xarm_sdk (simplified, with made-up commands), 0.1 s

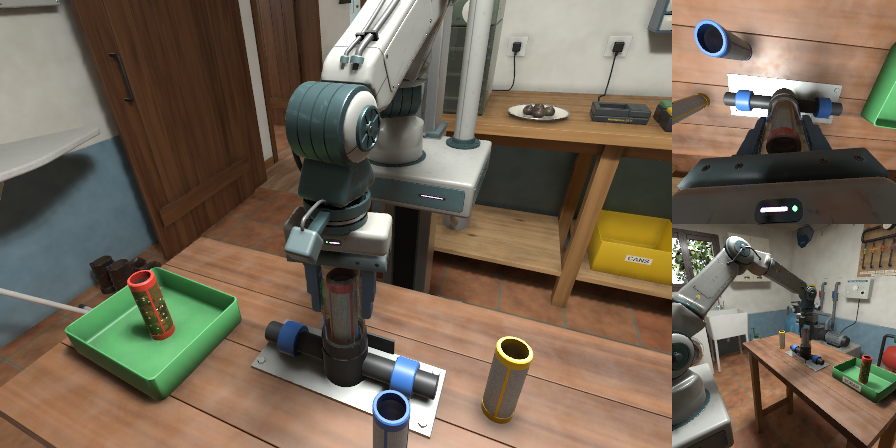R 644 134 132, 1 0 -100, 21 -98 0, 52. Base. Camera 945 294 457, -75 -40 -53, -45 89 -5
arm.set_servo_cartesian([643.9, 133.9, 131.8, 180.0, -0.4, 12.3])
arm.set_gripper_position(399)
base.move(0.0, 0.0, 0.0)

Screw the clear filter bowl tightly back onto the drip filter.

arm.set_servo_cartesian([641.1, 133.3, 131.7, 179.6, 0.2, 11.8])
arm.set_gripper_position(615)
